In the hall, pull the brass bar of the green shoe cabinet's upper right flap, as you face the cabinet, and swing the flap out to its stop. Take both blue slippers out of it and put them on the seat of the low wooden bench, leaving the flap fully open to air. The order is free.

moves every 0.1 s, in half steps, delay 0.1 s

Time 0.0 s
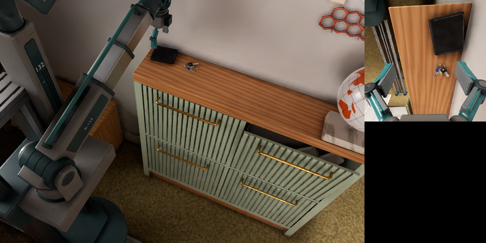C554 R485716505500600500541500591096e473670486

hold
B505500500
B516500500
B531500500
B545500500
B555500500
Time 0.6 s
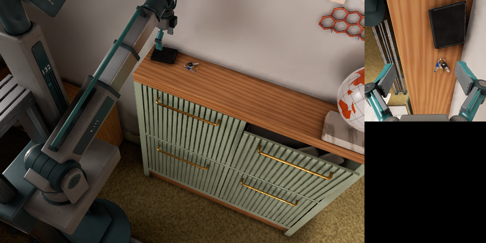C554 R492716502500600500541500591096e478670483

B558501500
B556501500
B549500500
B537500500
B522500500
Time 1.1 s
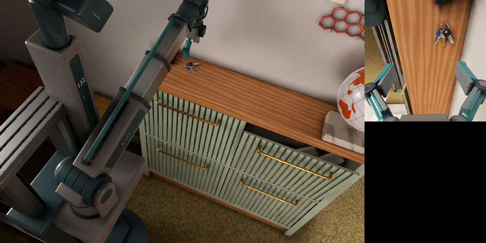C554 R519716490500600500541500591096e505670472

hold
hold
hold
hold
hold
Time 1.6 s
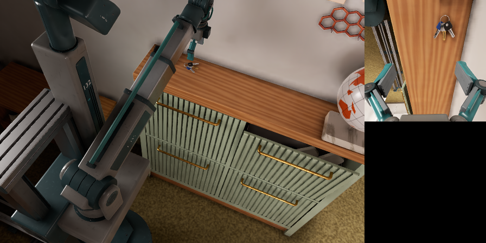C554 R522716489500600500541500591096e510670470

hold
hold
R518510477505500497496
R537520454513500495489
R560532424522500491500
R574538408529498490483
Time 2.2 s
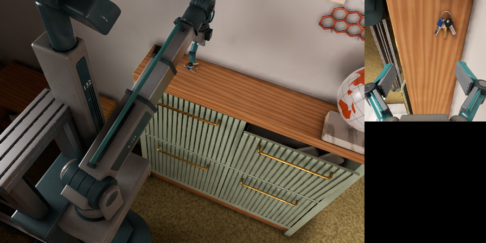C554 R524717486501600503541497591096e511671465

R581542400530498489500
R584544396530498489492
R585544398529500487500
R584544396529500487491
R584542396528500485500
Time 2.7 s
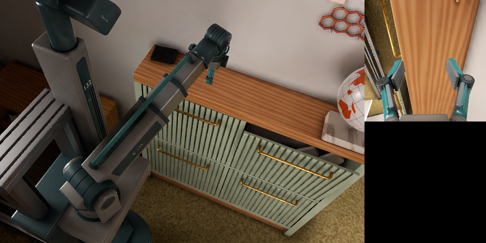C554 R541726465508597524539475589072e520682436

R586544395529500487492
R587546397529500487500
R585546398529500487492
R585548398528500485500
R586548400528502485492
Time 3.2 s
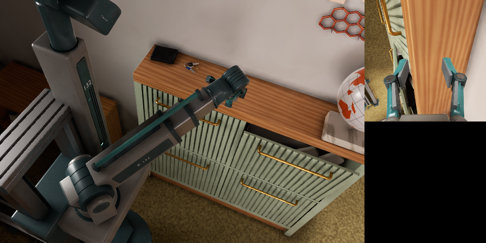C554 R560736443516588545535452581054e530695406

R587550402528502485500
R588552403529502487492
R588554403527502486500
R589556405527502486495
R587558406527502486500
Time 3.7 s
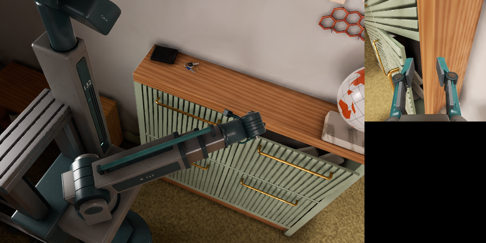C554 R578747422525574563530433568039e541710380

R588558408528502488500
R588560408528502488500
R588560408527502486500
R589560407527502486500
R588560408527502486500
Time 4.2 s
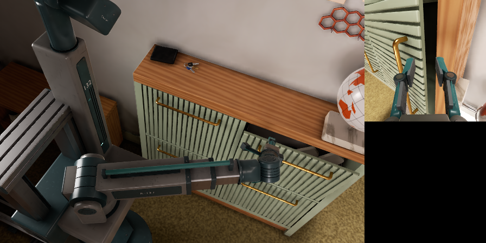C554 R597759402531557576523418552035e554729358

R587560411527502486500
R582558415525502487500
R570548426521502489500
R554538443516502492500
R532522466511502495500
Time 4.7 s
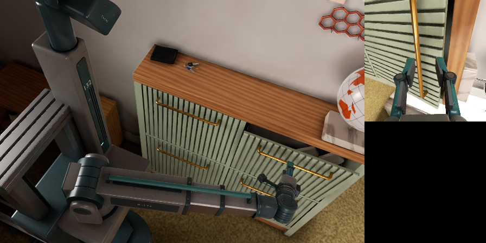C554 R615772384537538585515407535035e569748338

R515510486
R504502495
hold
hold
R510512524
R518522549
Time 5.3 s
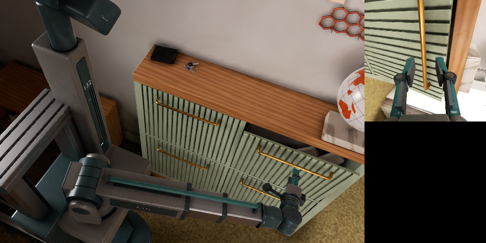C554 R619775379538533586513405530035e573753333

R527530567
R527528567
R526524561
R522520552
R514514536
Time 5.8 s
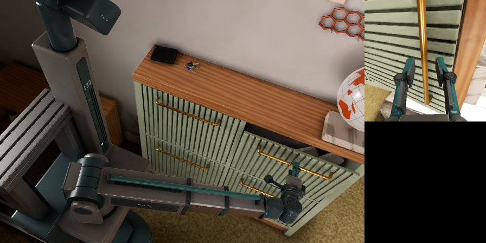C554 R624780391538533586513406530035e578757343

hold
hold
R500500500500500500464
hold
hold
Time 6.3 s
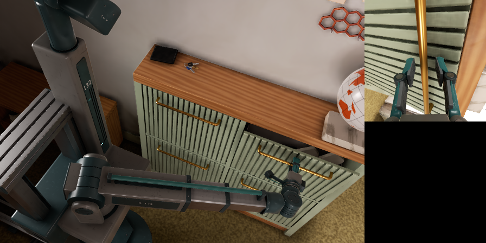C554 R626781396538533586513406530035e579759347

hold
hold
hold
hold
hold
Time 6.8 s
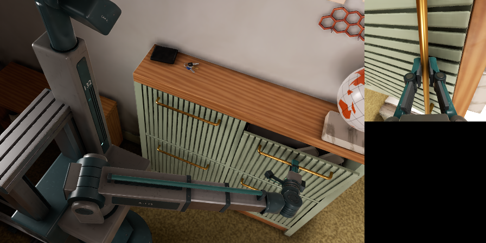C554 R626782396538533586513406530011e579759347

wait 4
R499496498
hold
hold
R495496491502500499500
R491500482505500497500
R485504467511500495500
R477510451517500494500
R470520432522500491500
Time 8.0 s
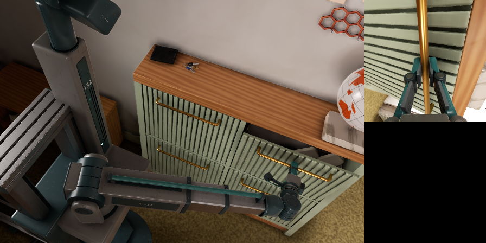C554 R625782393539529587512404527011e578760345

R462528416528500488500
R457538403531500486500
R456546401533500485500
R457552403533500485500
R459558406533500485500
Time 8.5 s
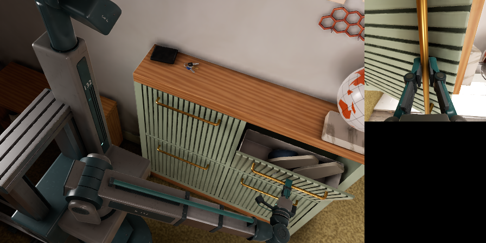C554 R617790375540506591502400505011e571777329

R461562410533500485500
R463564415531500486500
R469560431528500488500
R475550443522500491500
R482538460517500494500
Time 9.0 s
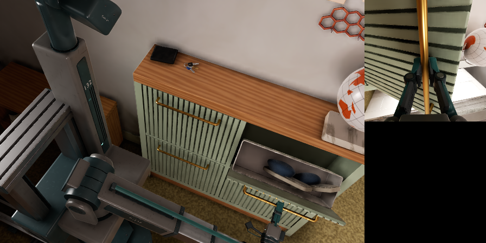C554 R609804358539480590492402482011e566802314

R487526471512500496500
R491514482
R495506489502500499500
hold
hold
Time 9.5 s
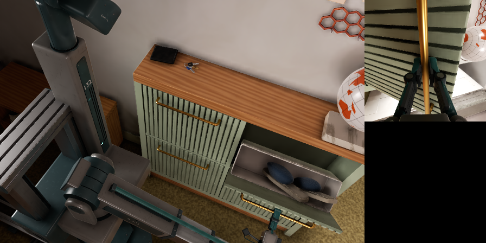C554 R608808355539473588489404475011e565811311

hold
R499500498
hold
hold
hold
R500500500
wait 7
R500500500500500500525
hold
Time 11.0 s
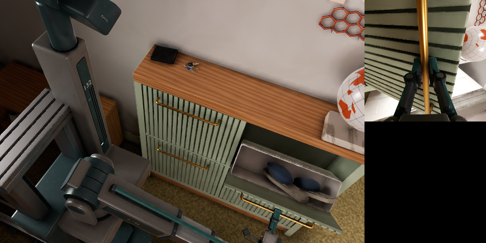C554 R608808355539472588489404475011e565811311

hold
hold
hold
hold
R499502498
R487506475497498499500
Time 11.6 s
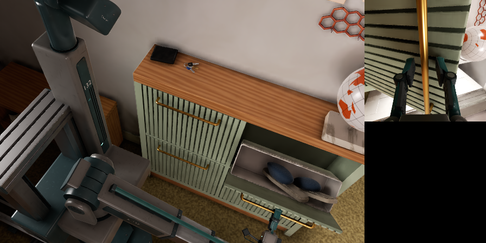C554 R608808354539472588489404475036e565811311

R476510449492498497500
R477498442483494493503
R485480458471488488508
R494464476463484485500
R499456485458482483511
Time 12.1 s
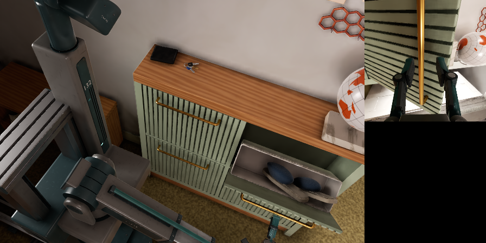C554 R604807346534481592485402485042e564808303

R500456487458482483500
R503454489458482483506
R504456491458484483500
R505454493457484482506
R504456495457482482500
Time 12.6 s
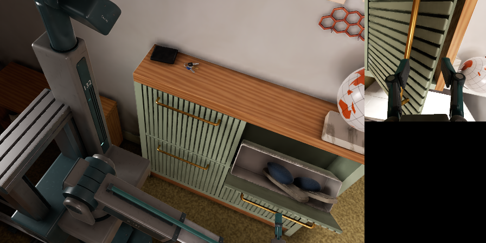C554 R605797344521508598473405513056e570787297

R506456499460482482506
R508456503460482482500
R509456504460482482507
R511458508460482482500
R512460510460482482507
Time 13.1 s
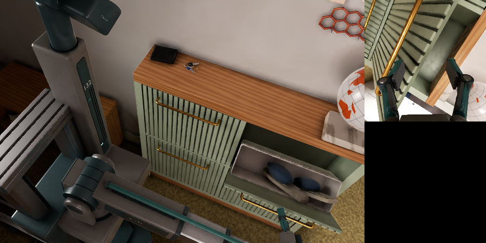C554 R606788344511536593458417537072e576765299

R516464514460482482500
R516466519460480482506
R520472526460480482500
R521474528460480482506
R524478533460480482500
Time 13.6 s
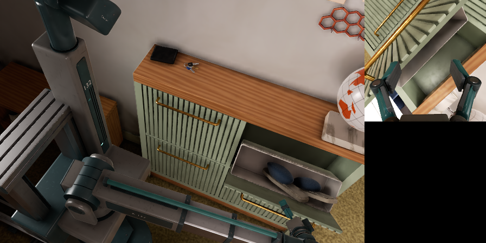C554 R610780347505561579442437552084e582746308

R524482535460480482507
R526490538460478482500
R527496540461478484503
R531506543461478484500
R532512544461478484500
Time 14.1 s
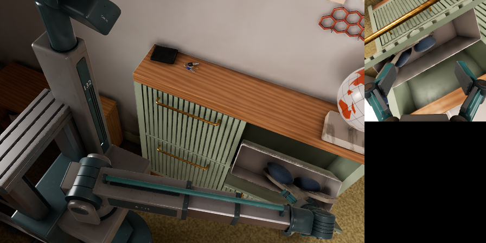C554 R615778355503581558427462556095e588733324

R531520547461478484500
R532526549461476484500
R532530549461476484500
R531530547463478485500
R527528540469482487500
